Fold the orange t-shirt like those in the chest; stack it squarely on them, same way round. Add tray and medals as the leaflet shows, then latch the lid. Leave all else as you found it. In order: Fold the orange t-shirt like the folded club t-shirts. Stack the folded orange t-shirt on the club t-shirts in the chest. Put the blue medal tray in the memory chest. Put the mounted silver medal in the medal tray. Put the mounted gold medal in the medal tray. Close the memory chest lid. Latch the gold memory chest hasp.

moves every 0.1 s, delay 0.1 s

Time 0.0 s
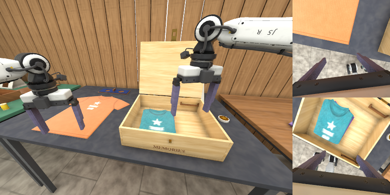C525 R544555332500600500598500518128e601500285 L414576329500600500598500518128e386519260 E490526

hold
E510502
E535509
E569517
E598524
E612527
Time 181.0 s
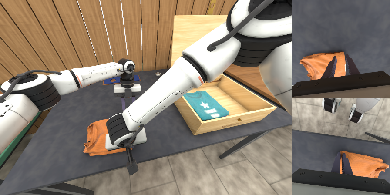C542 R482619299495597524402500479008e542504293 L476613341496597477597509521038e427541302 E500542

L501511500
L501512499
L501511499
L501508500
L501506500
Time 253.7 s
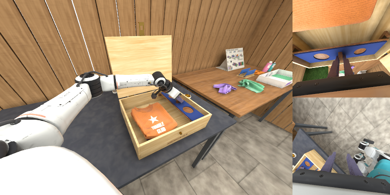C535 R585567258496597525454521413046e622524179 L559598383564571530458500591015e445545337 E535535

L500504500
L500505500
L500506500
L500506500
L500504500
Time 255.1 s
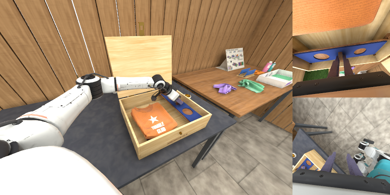C535 R585567258496597525454521413046e622524179 L559601383564570530458500591015e445547337 E535535

hold
hold
hold
hold
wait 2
L496490498
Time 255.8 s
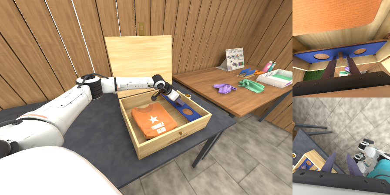C535 R585567258496597525454521413046e622524179 L559601383564570530458500591040e445547337 E535535

L490480496500499501500
L481471492499496501500
L472466489499493501500
L464469489499490502500
L458475489498487503503
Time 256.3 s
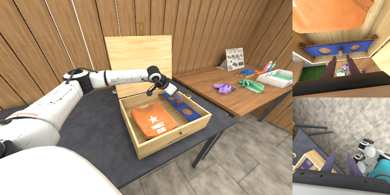C535 R585567258496597525454521413046e622524179 L549588379561571534451500587040e437542337 E535535

L454480490497486503500
L452484491497486503505e468489490
L451488492497486503500e470491489
L449492492497486503500e470494487
L448496492497486503500e469496485
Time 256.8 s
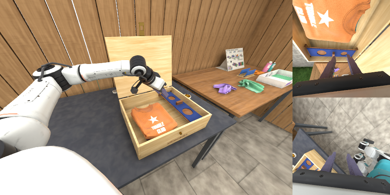C535 R585567258496597525454521413046e622525179 L523579374547576545430501572045e419536332 E535535

L448498491497486503500
L448499492497487502500
L448500493497487502503
L448500494497487502500
L448499495498487502504
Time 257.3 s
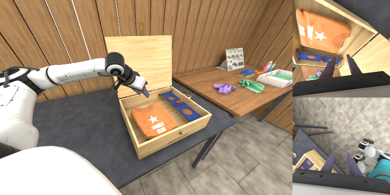C535 R585567258496597525454521413046e622524179 L495577369532579552415501552045e402536322 E535535

L447500496498487502500
L447500497497487502500
L447500499497487502500
L448501500498488501503
L448502500499489501500
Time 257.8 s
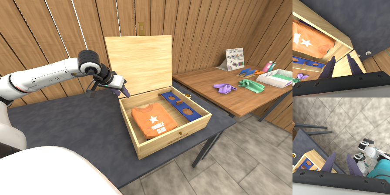C535 R585567258496597525454521413046e622524179 L466576368518582555405500530052e387539307 E535535

L448503500500490501500
L449504501500491500500e483511464
L449505503500491500504
L449506506501491500500
L450508509501490501503
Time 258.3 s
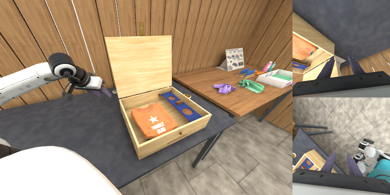C535 R585567258496597525454521413046e622525179 L438579369508582557401501512056e376544287 E535535

L454509516500489501500e496504486
L459511524500489500504e500502498
L470513534502493500500e502499507
L482515542504497501503
L492517546505499501500
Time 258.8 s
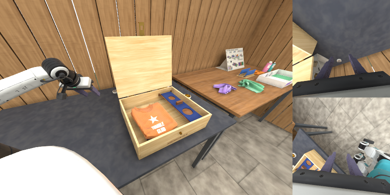C535 R585567258496597525454521413046e623524179 L416585382498580559400501496066e374545281 E535535

L497518547504500501503
L500519547504501500500
L502519547505501500500
L504519547505501500500
L506519547504501500500
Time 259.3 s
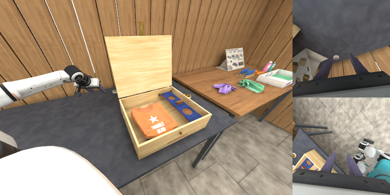C535 R585567258496597525454521413046e622524179 L414595407498576565400500496069e380542296 E535535

L509520546504502500500
L513519545504503500500
L516519545503503500500
L518519543503502500500e535501535
L517515534503502500500e531501529
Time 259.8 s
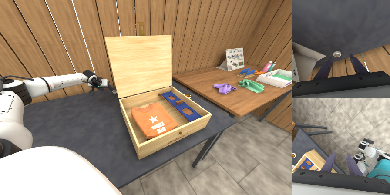C535 R585567258496597525454521413046e622524179 L420606432500573569400500500069e393541314 E535535

L514510524
L508504513
hold
hold
L501500500
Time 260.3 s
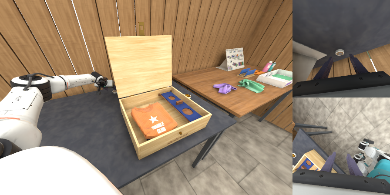C535 R585567258496597525454521413046e622524179 L424610441501571570400500501069e404542324 E535535

hold
hold
L501501500
hold
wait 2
L500503503
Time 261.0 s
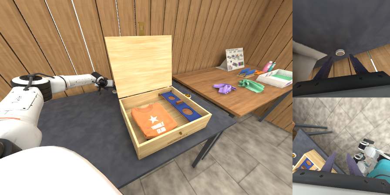C535 R585567258496597525454521413046e622524179 L424610441501571570400500501069e404542324 E535535

L501506507
L502510511
L502512513501500500497
L502513514501500501497
L501513514
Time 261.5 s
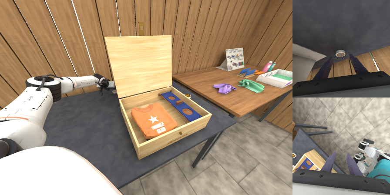C535 R585567258496597525454521413046e622524179 L425615446501571571400500501069e410544327 E535535

L502513515500500500500
L502512515
L501510512
L500508507
L500505503
